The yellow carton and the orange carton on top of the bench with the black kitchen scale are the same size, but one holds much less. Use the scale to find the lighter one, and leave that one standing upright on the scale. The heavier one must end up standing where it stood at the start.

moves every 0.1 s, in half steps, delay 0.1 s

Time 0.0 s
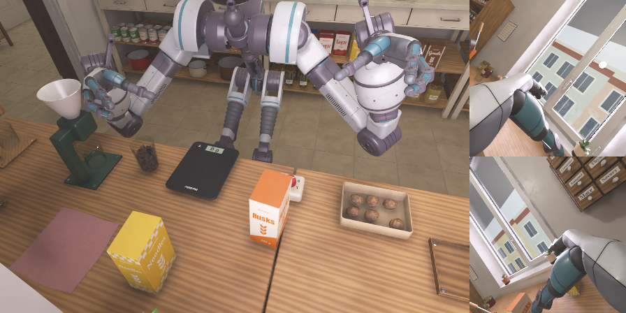C544 R431599406585522452460467415119t521486652i530630654m506630655e370694513 L566578384432517429433526570119t521513652i530370654m506370654e623684461

hold
R499494509501502498500 L490502497503498500500
R495484524502506497500 L476506493506494499500
R487470550505510493500 L450512484512490497500
R475460573507516490500 L424518475521486495500
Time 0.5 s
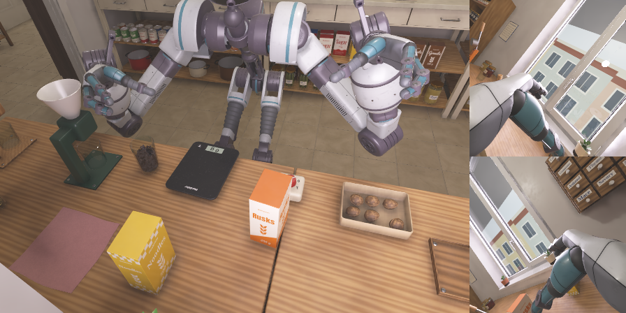C544 R430595413583521448454471416119t521486652i530630654m506630655e369693514 L559580382436523427430522568119t521513652i530370654m506370654e623680458

R461460585508520489500e473488527 L409520472526482494500
R452466584508520489500e471488533 L406522470526480494500
R453474570507516490500e473488535 L406524467526478494500
R461484551505512493500e476490530 L400526465527478493500
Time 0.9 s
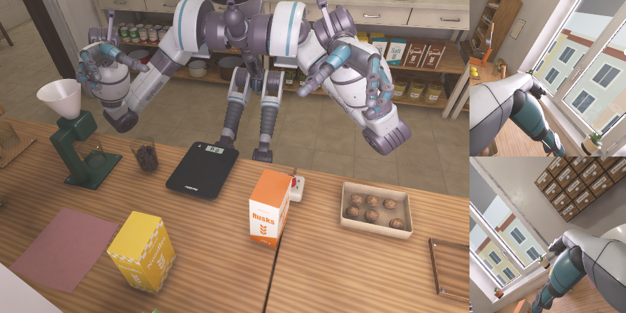C544 R421588428577517439442478421119t521486652i530630654m506630655e363691521 L543585376446536424422514561119t521514652i530370654m506370654e615664440

R474492533503506495500 L404520469525482493500e420428416
L425514478519488494500e486404454
R498498503500500500500 L452510485513492495500e544376487
L468510490512494497500e559368500
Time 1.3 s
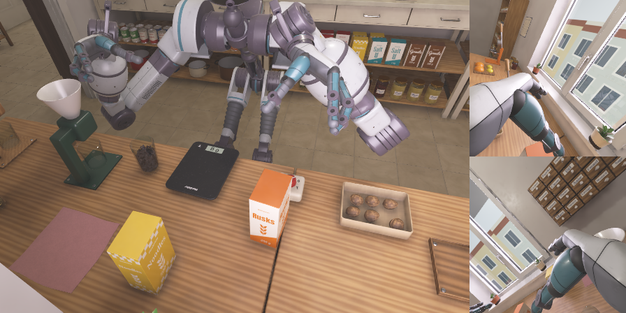C544 R417588432575517437439480423119t521486652i530630654m506630655e362690524 L527588371457549424416509554119t521514652i530370654m506370654e609645429

L467512488513494499500e543374501
R498500499 L462514485513494499500e524380500
L460512484514494498500e511388498
L462512485514494498500e495392497
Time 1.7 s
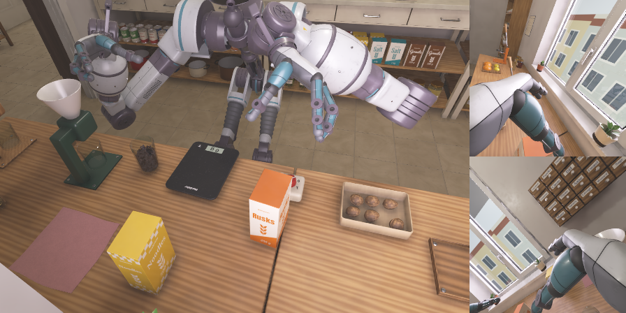C544 R417588432575517437439480423119t521486652i530630654m506630655e361690524 L519591368463555426413507549119t521514652i530370654m506370654e614620428

L460510487513494499500e483398496
L456512486514494498500e476410493
Re500500500 L448514483514492498500e459412488
L430518474520488497500e432400481
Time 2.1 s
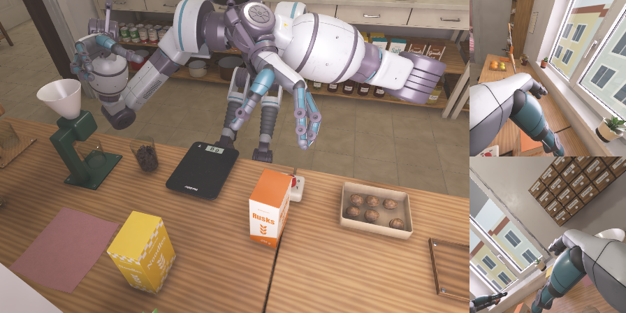C544 R418587432575517436439480423119t521486652i530630654m506630655e361690523 L510594365468562429410504544119t521514652i530370654m506370654e609600427

L412524469522484496500e404394476
L401528464521486495500e387412473
L399532462518488496500e380444471
L400534461515490496500e383472471
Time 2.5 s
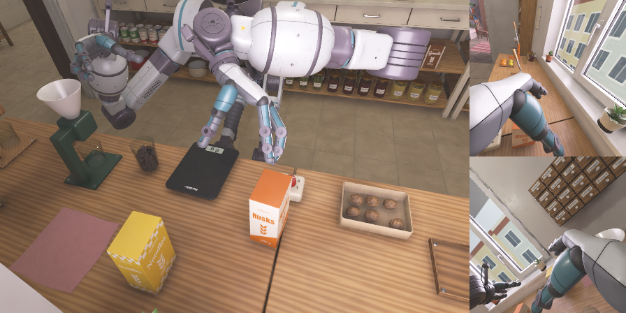C544 R417587432575517437439480423119t521486652i530630654m506630655e361690524 L491600358477573435406501535119t521514652i530370654m506370654e587582421

R501500498 L402534462511492498500e385492472
L402536462508494499500e390504475
L400538461e395514479
L401540459503498500500e398518484
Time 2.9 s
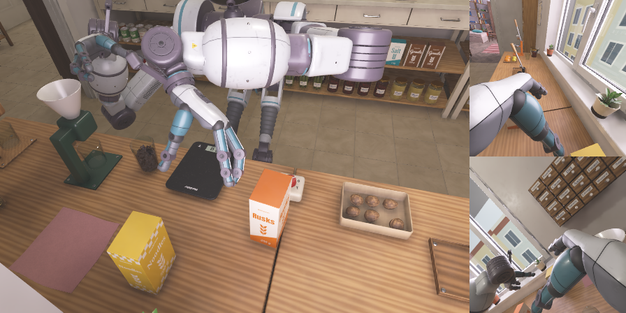C544 R418587432575517436439480423119t521486652i530630654m506630655e361690523 L469608349482578440404500529119t521514652i530370654m506370654e563582416

L405542461e399524487
L408540464e407522493
L416538467e412520496
L435526474
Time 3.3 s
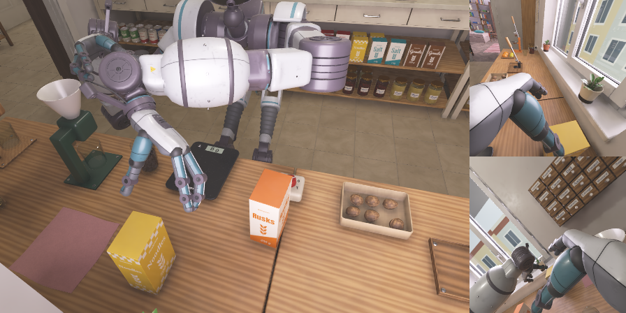C544 R418587432575517437439480423119t521486652i530630654m506630655e361690523 L452615343483578440404500528119t521514652i530370654m506370654e543586415

L456518483
L481510492
hold
L501500498
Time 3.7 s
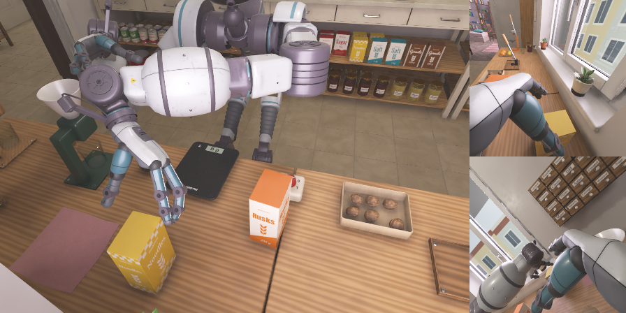C544 R418587432575517437439480423119t521486652i530630654m506630655e361690524 L447617340482578440404500529119t521514652i530370654m506370654e537587415

L500500500
L498504499t500498501i500502501m500502500
L495516497t500495501i500505501m500506500
R500500500 L491530491t500492501i500508501m500509500
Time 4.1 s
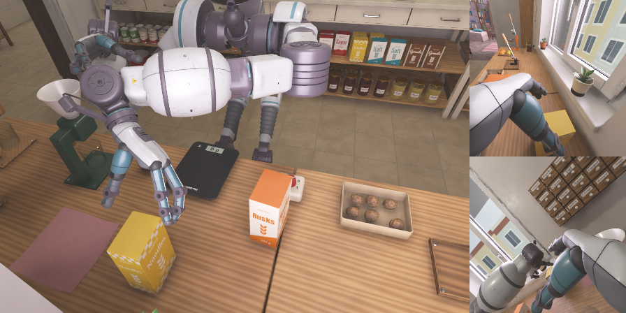C544 R418587432575517437440480423119t521486652i530630654m506630655e361690524 L446619340482578440404500529115t522510653i530375655m506374654e537588414

L489548485t500490501i500509500m500510500
L487562481t500490500i500510500m500510500e488526496
L488564479i500506500m500504500
L490554483t500491501i500505501m500503500
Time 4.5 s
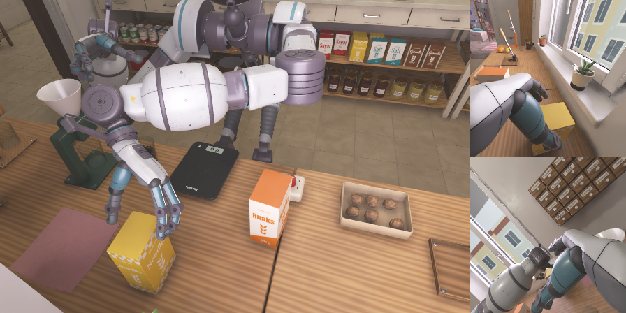C544 R418588432575517437439480423119t521486652i530630654m506630655e361690523 L444630336482578440404500529094t522499653i530385655m506384654e534594414

L494544488t500499500i500501500
L497532490t500498500i500503500m500505500
L499518494t500488500i500506500
Lt500501500i500499500m500501500
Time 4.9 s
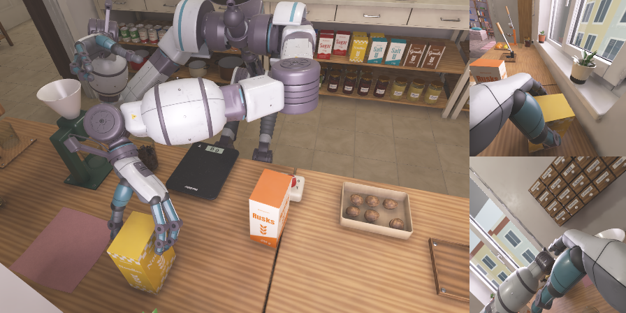C544 R418587432575517437439480423119t521486652i530630654m506630655e361690523 L443637334482578440404500529084t522493654i530389655m506388654e532598413

Lt499500500i500500499m500501500
L500498500t500505499
Lt500500499i500500499m500502500
Lt500497500i500503500m500505500
Lt500495500i500506500m500505500
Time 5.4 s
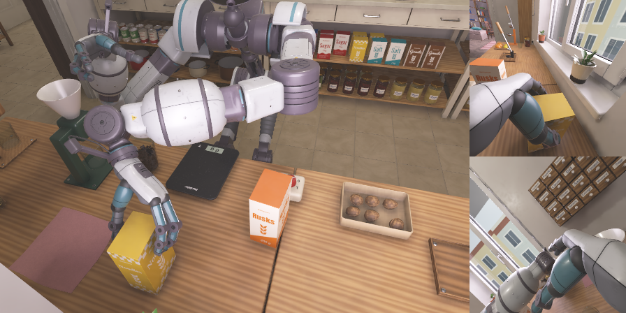C544 R418587432575517437440480423119t521486652i530630654m506630655e361690524 L443637334482578440404500529084t521494653i530389654m506389654e532598413

Lt500495500i500507500m500505500
Lt500496500i500506500m500505500
Lt500496500i500506500m500505500
Lt500496500i500501500m500505500
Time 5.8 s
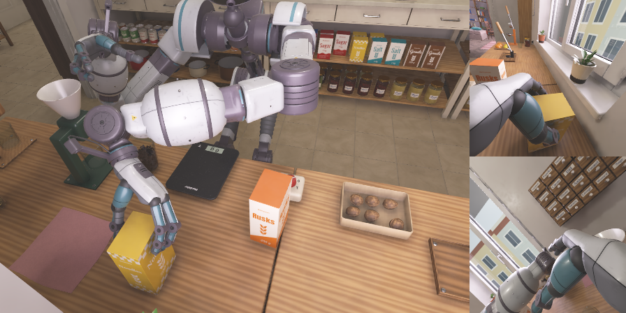C544 R418587432575517437440480423119t521486652i530630654m506630655e361690524 L443637334482578440404500529070t522488653i530397654m506396655e532598413

Lt500496500m499500500
Lt500501500m500499500
Lt500495500i500506500m500503499
Lt500489499i500510500m500506499
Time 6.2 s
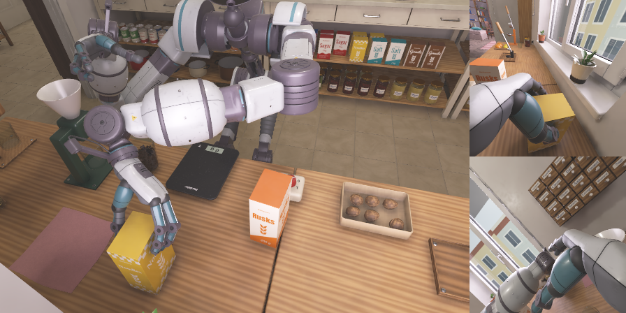C544 R418587432575517437440480423119t521486652i530630654m506630655e361690524 L443637334482578440404500529067t522485653i530398654m506398654e532598413

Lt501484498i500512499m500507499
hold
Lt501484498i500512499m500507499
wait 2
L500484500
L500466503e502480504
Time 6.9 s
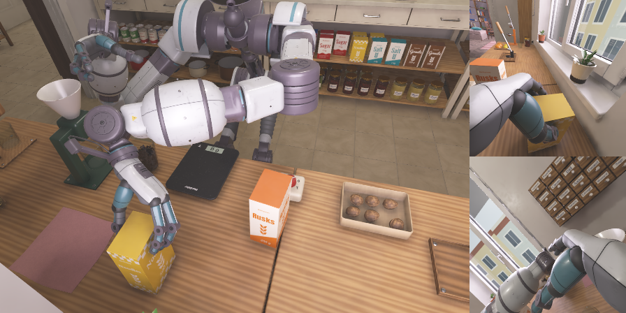C544 R418588432575517437440480423119t521486652i530630654m506630655e361690524 L443637334482578440404500529064t521484653i530400654m506399654e532598413

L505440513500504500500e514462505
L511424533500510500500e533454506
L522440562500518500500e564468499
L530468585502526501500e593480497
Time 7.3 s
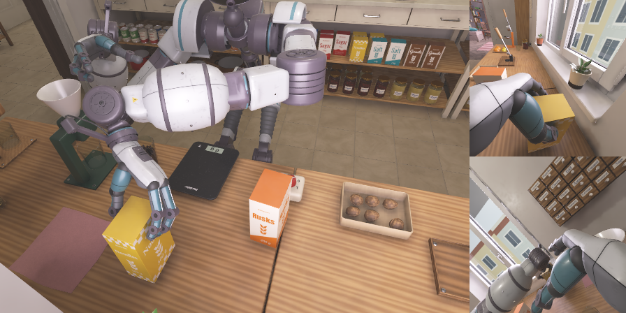C544 R417587432576516437440480423119t521486652i530630654m506630655e361690524 L445624343476578442407500538063t521483653i530401654m506399654e539591414

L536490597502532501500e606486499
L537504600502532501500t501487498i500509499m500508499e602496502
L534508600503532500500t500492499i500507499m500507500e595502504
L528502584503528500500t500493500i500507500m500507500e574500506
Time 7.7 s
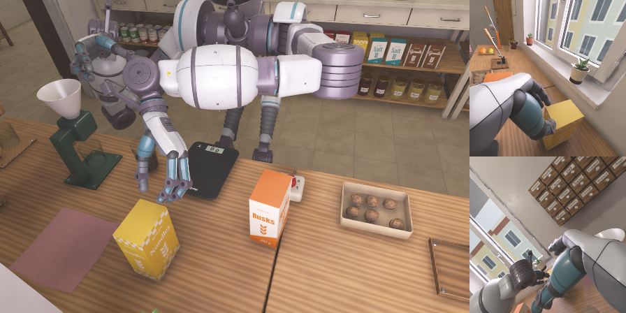C544 R417587432576517437440480423119t521486652i530630654m506630655e361690523 L452623363463577448418500558031t523464651i530415653m506410653e560589414

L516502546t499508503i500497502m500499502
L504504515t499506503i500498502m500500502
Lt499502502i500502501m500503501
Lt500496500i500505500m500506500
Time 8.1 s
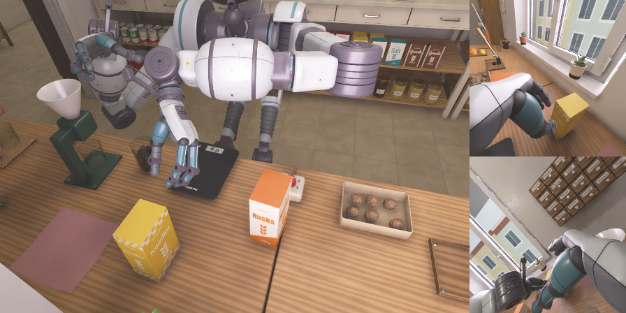C544 R418588432576517437440480423119t521486652i530630654m506630655e362690524 L453623367461578450421500561035t522469654i530415655m506411655e565589414

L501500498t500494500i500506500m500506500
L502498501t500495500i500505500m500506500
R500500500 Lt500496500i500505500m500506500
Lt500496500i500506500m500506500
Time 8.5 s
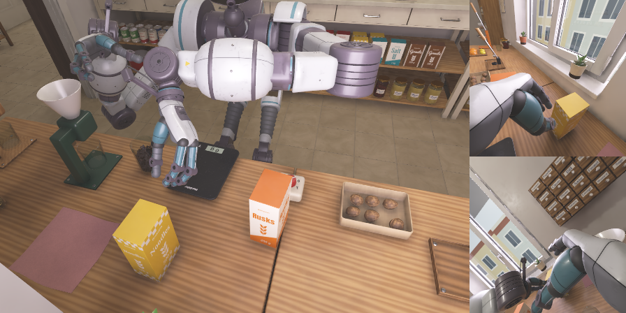C544 R418587432575517437440480423119t521486652i530630654m506630655e361690524 L453623367461578450421500561020t522462653i530423655m506420655e565589414

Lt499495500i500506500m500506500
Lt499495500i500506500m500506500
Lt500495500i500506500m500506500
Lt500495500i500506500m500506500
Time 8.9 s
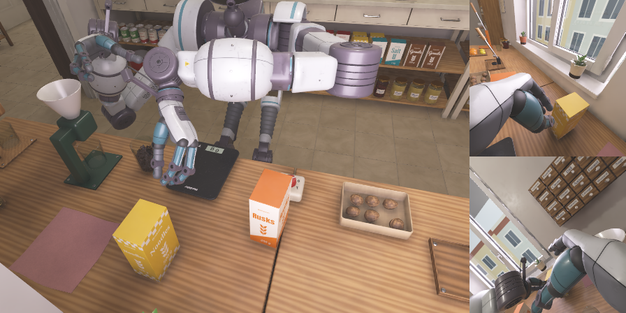C544 R418587432575517437440480423119t521486652i530630654m506630655e361690524 L453623367461578450421500561007t521456654i530430655m506428655e565589414

Lt500495500i500506500m500506500
L498500496500498500500t500503500i500495500m500497500
L497496488500494500500t500508500i500490500m500492500
L491492474500488500500t500511499i500485500m500488499
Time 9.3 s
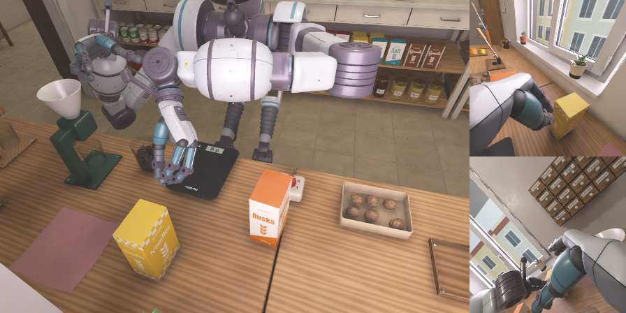C544 R418587432575517437440480423119t521486652i530630654m506630655e361690524 L453623365463578449419499559013t521459654i530426655m506425655e564589414

L483486458500480500500t500511500i500488500m500489500
L478484445501474498500t500511500i500489500m500489500e432488498
L477482439501472498500t500512500i500489499m500489500e421486500
L481480444498474499500t500512500i500489500m500489500e427488502
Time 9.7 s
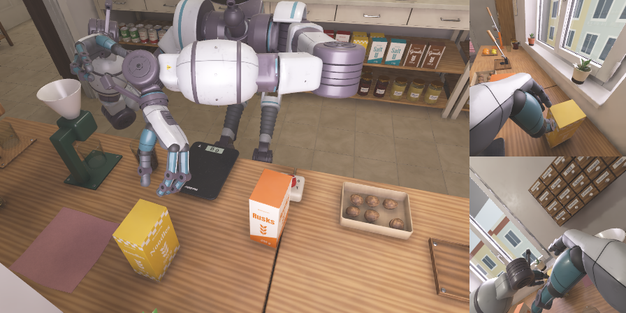C544 R418587432575517437439480423119t521486652i530630654m506630655e362690524 L450620356472579445411499545038t521471653i530413655m506412655e552587414

L485486460498480499500t500512500i500489500m500489500e446492503
L491490474498488499500t500511500i500489500m500489500e466494503
Lt500511500i500489500m500489500
L500500497t500511500i500489500m500489500
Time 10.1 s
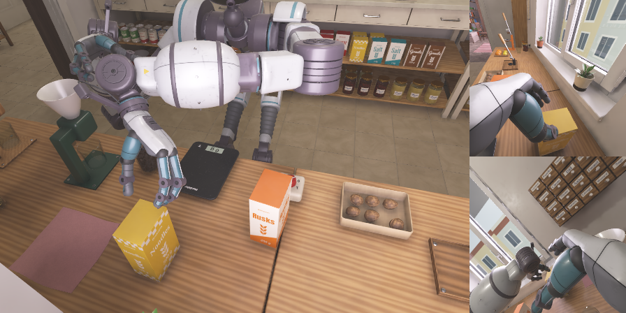C544 R418587432575517437439480423119t521486652i530630654m506630655e361690524 L448618349478579443407500536066t521485653i530398655m506398655e543586414

Lt500512500i500489500m500489500
Lt500512500i500489500m500489500
L500500500500498500500t500511500i500489500m500489500
Lt500510500i500490500m500490500
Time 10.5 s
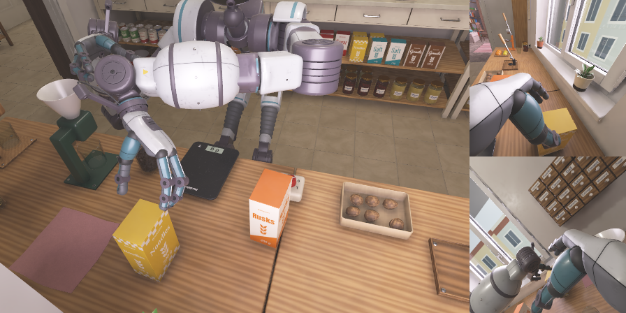C544 R418587432575517437439480423119t521486652i530630654m506630655e361690524 L447618349478579442407500536096t521500653i530384655m506384655e543587414

hold
Lt500501500i500499500m500500499
L498508496t500495500i500505500m500505500
L495520489t500491500i500508500m500509500
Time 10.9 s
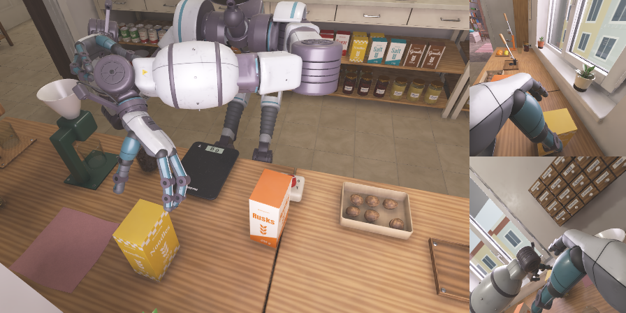C544 R418587432575517437440480423119t521486652i530630654m506630655e361690524 L447619349478579442407500536100t521502654i530382655m506382654e543587414

L491540481t500496500i500509500m500505500
L489556475t500497500i500503500m500505500
L487566474t500501500i500499500m500501500e489532495
L490562476499502502500t500495500i500501500m500502500e492530494
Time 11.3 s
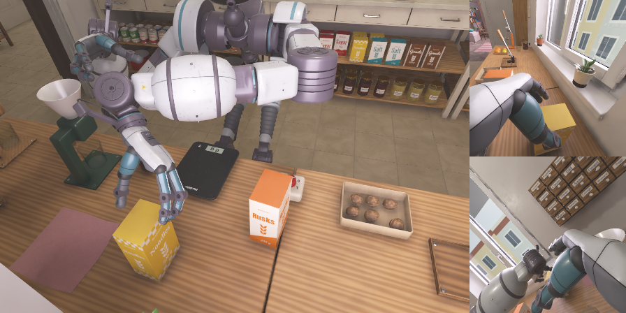C544 R418588431575517437440480423119t521486652i530630654m506630655e361690524 L445630344478579443407500536091t521498654i530386655m506387655e540593413

L491548481t500500499i500501500e493526495
L495540487t500501500i500499500e491522496
L496524492500500500500t500495500i500504500m500503500e496508499
L500512497t500498500i500501500m500501500e500502500
